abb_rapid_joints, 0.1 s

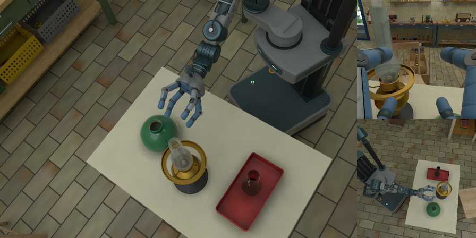R joints 76 -105 27 97 -3 -28 133, 679 172 1098, 85 51 -11, 30 -64 -70, 105, tips 0 -62 158, 62 0 157, 0 62 157, -62 0 157. Torso joints 531. Camera 783 689 2143, -9 -43 -90, -86 50 -15
MoveAbsJ [76.1,-104.6,27.3,96.8,-3.0,-27.7,133.5], vmax, fine, tool0;
g_MoveTo 105.3;
Set_thumb [0.0,-62.0,157.7];
Set_index [62.0,0.0,157.4];
Set_middle [0.0,62.3,157.2];
Set_ring [-62.3,0.0,157.4];
Set_torso [530.5];

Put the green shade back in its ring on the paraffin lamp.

MoveAbsJ [79.7,-96.9,29.4,98.6,-17.7,-26.8,124.2], vmax, fine, tool0;
g_MoveTo 105.9;
Set_thumb [0.0,-62.7,157.6];
Set_index [62.8,0.0,157.2];
Set_middle [0.0,62.5,157.4];
Set_ring [-62.8,0.0,157.3];
